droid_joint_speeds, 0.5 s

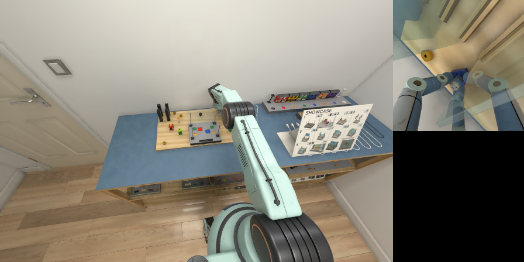R joints 0 76 38 -25 50 -87, 756 -83 44, 25 -32 -91, -13 92 -36, 20, tips 0 -18 147, 15 9 147, -15 9 147. Torso joints 321. Base. Head -7 53. Camera 42 200 764, 60 -8 -80, -13 -99 0

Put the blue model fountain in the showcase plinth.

[0.00, 0.00, 0.00, 0.00, 0.00, 0.00, 0.92, 0.000, 0.001, -0.002, -0.014, -0.009, 0.000, 0.001, -0.001, -0.001, 0.000, 0.000, 0.000, 0.000, 0.00, 0.00]
